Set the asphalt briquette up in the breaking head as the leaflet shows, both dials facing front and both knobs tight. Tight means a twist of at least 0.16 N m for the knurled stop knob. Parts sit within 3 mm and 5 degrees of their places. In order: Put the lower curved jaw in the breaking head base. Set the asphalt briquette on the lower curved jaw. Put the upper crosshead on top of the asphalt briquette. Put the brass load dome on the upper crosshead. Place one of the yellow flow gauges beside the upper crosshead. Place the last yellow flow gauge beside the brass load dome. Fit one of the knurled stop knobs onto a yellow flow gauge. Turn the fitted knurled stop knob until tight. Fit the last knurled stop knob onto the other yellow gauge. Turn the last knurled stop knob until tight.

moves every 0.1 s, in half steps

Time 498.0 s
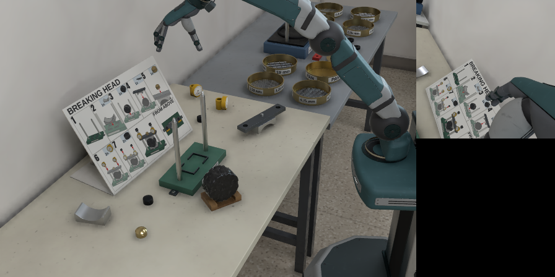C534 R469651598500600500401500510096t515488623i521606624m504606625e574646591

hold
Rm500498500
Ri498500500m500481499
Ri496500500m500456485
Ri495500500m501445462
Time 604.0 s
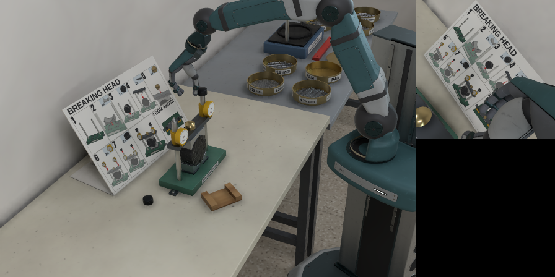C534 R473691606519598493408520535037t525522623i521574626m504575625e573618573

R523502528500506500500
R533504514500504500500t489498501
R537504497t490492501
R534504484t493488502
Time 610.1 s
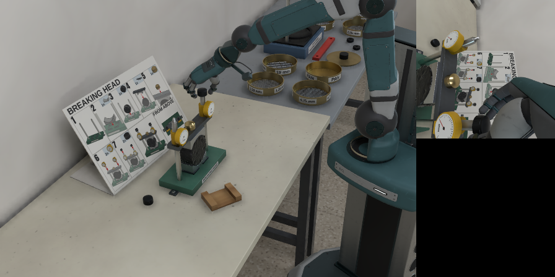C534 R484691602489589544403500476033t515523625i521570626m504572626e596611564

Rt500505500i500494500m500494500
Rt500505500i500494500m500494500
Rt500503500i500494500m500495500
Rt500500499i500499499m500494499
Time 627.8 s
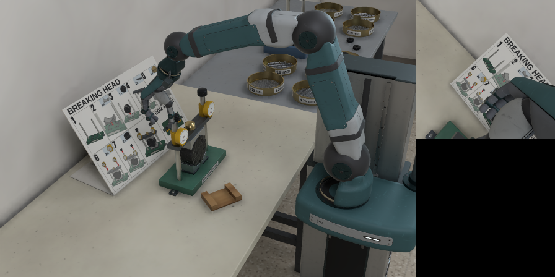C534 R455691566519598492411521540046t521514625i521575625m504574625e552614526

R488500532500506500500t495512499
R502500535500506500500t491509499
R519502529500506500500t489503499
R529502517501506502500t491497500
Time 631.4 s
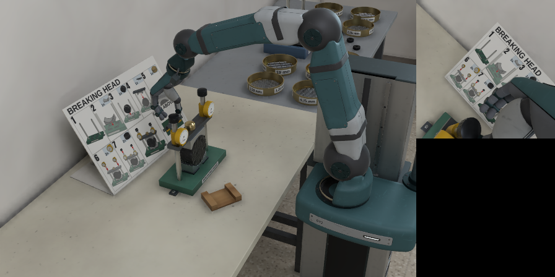C534 R462691570518598490413521545036t507523623i521575625m504574625e555613526

R497500467500492500500t504490501
R483500470500492500500t507494501
R472500480500494500500t509499501
R466500493t509504501
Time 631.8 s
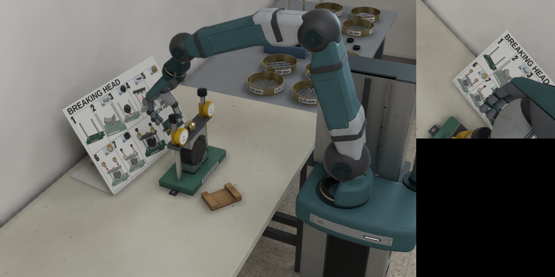C534 R458692564519598492411521540051t513509625i521575625m504574625e554613525

R467500508t507509500
R473500525501502502500t504512499
R486500533501504502500t499513499
R502500535500506500500t495512499
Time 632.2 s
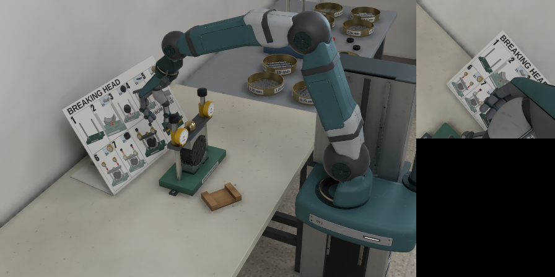C534 R454691569518598491412520542038t526521624i521575625m504574625e550615527

R517502530500506500500t490506499
R530502519500506500500
R528502507t490495501
R517502500t492491501
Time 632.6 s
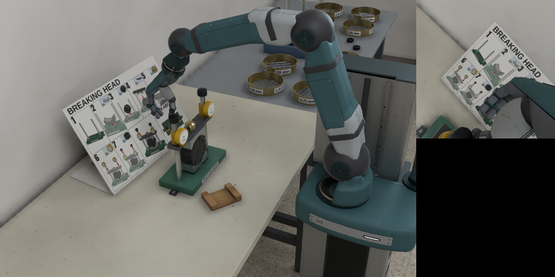C534 R458692573519598490414521546032t514528623i521575625m504574625e552615528

Rt495489502
Rt498491501
Rt501493501
R507500495
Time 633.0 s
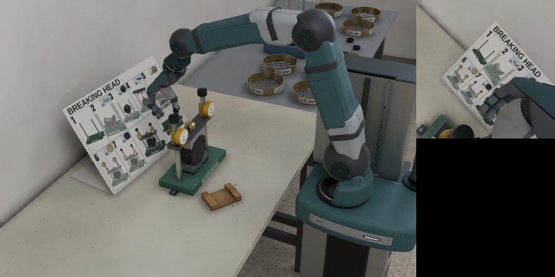C534 R459692573518598490413521546041t510518624i521575625m504574625e552614528

R517500488t503497500
R519500476500498500500t504497500
R512500468500496500500t505498500
R497500467500494500500t506500501
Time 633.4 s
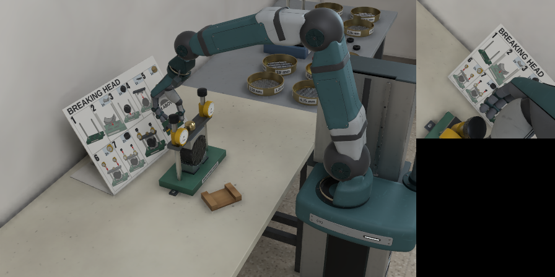C534 R462692568518598491412521543045t512515624i521575625m504574625e556613525

R481500471500492500500t506502501
R470500481500494500500t505504500
R466500493500496500500t503506500
R467502509t502508499
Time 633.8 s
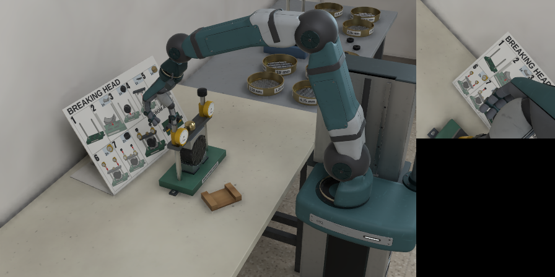C534 R456692564519598492411521540047t519513625i521575625m504574625e553614525

R475500524500502500500t499509499
R487500534500506500500t496510499
R503500537501508502500
R511502532503504501500t491502500
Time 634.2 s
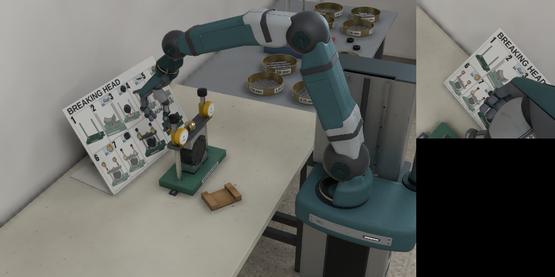C534 R454692571518598491412520544034t520526624i521575625m504574625e549615528

R511500526504494501500t491497500
R509500514511484500500t494496500
R510498503515474501500t499496500
R514498493517470500500t502496501
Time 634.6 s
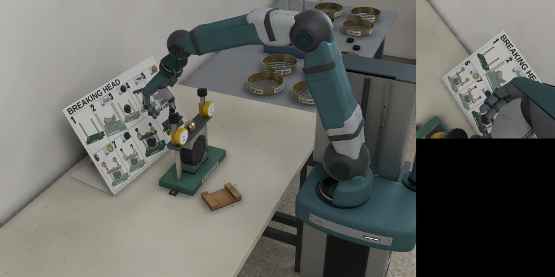C534 R456692574519598500408517535038t513522624i521575625m504574625e551615528

R516498490518470502500
R515498488520470503500
R517496483521468505500
R520498478522470507500
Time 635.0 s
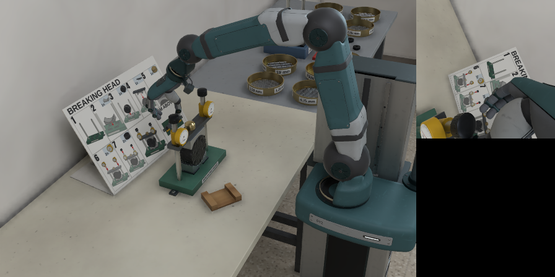C534 R460691572512597522401510511041t515519625i521575625m504574625e558612524

R519498476522472507500
R518498474522472509500
R517500471523474511500
R515500471520478510500
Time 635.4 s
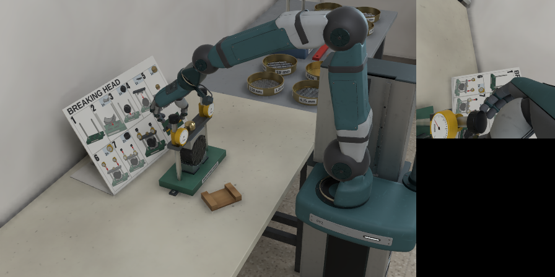C534 R464691567499592539400502492041t515519625i521575625m504574625e567611519

R511500477515482507500
R507500485510488505500
hold
hold
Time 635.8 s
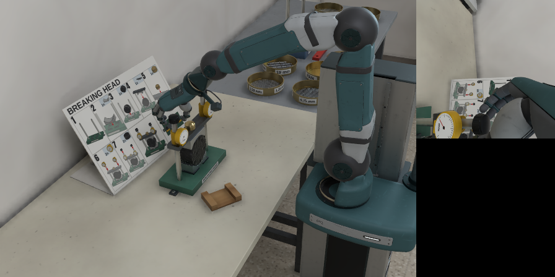C534 R465691564493589545401500485041t515519625i521575625m504574625e572610517

hold
Rt500506500i500495500m500496501
hold
Rt500506500i500495500m500495500
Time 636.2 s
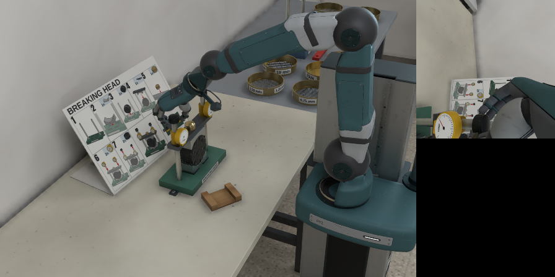C534 R465691564493589545401500485032t515524625i521570625m504571626e572610517

Rt500505500i500495500m500494500
Rt500505500i500495500m500494500
Rt500500499i500495500m500495500
Rt500502499i500499499m500499499
Rt501513497i500492498m500496498
Rt502525493i499486496m500493497
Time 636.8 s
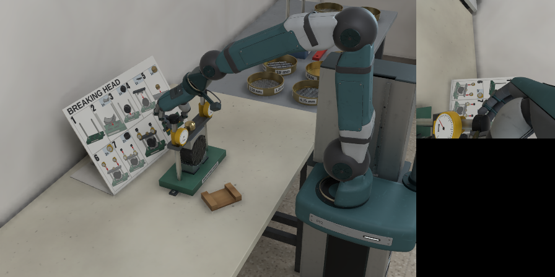C534 R465691564493589545401500485024t515527624i521566625m504566625e572610517

R500500500t503531488i499481493m500490496
R498500501494506500500t503530489i499481493
R497498503485516499500i499480493m500490496
R497498503478522499500t502529489i499481493
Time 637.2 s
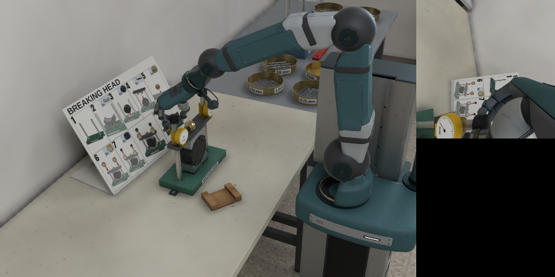C534 R464691564497592538400500493022t515528624i521565625m504565625e571610517

R498498505477526500500t502527490i499483494
R498498505477526500500t504530488i499482493
R498498505479526501500
R498498507480528503500i498483494
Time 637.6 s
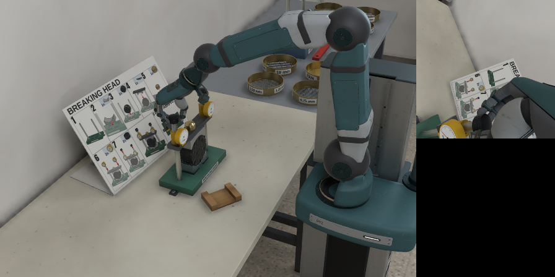C534 R464691564503597522401500513021t512528624i522564625m504565625e569610518

R498498507479530505500
R500498506480530505500
R500496506480528505500t508530489
R500498506481528507500
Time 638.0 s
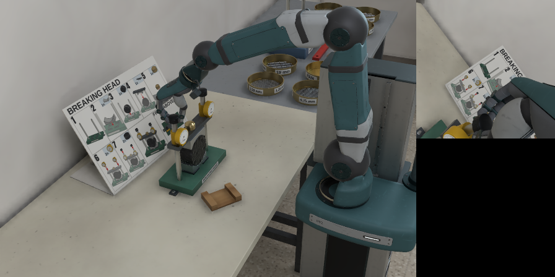C534 R464691564502600506406500534021t511529624i521564625m504565624e568610519

R501498508482530509500
R503498508482530509500t510530488
R503498508482530510500
R503498508482530510500
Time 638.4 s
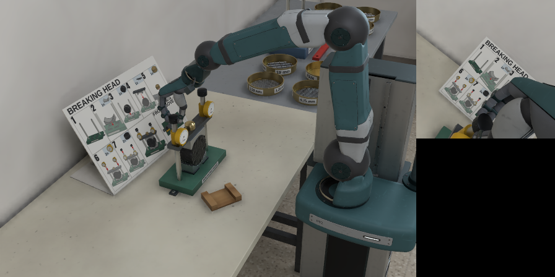C534 R464690564495600493416499554021t510529624i521564625m504565624e568610519

R505498507483530512500t512530488
R505498507484530514500
R505500509484530514500
R505500509484528514500
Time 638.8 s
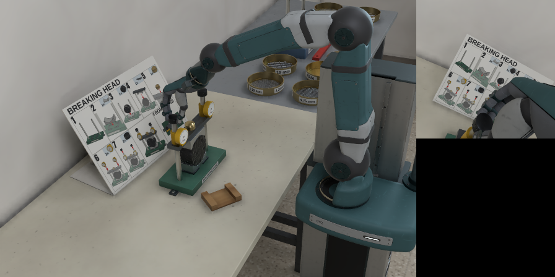C534 R464690565483597483429499571021t510529624i521564625m504565624e570610518

R506500506484528516500t514530488i499482493
R506500506485528518500
R507500508486528520500
R507500508485528522500
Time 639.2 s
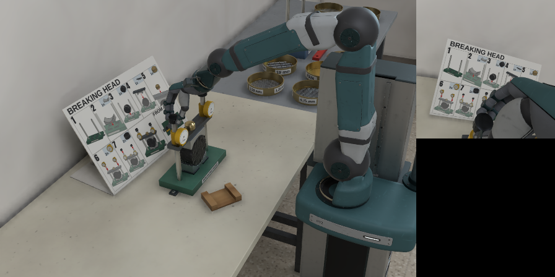C534 R464690565466591478444499583021t509529623i523563625m504567625e573610517

R509502507485526522500t517530488m500488496
R509502507489520517500
R509500507494512508500t509529488
hold
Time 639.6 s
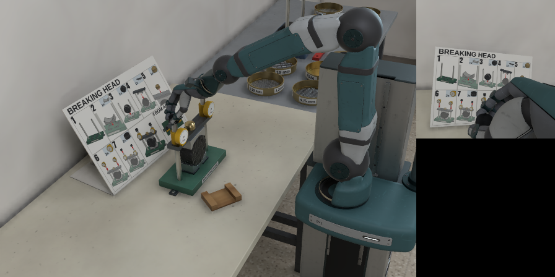C534 R464691565454586477453499588017t521532623i523561625m503566624e575610516

Rt497525490i498485494m501489497
hold
R510496505498502501500t498513496i499493498m501494499
Rt501500500i500501500m499500500
R508498506t501498500i500502500m499502500
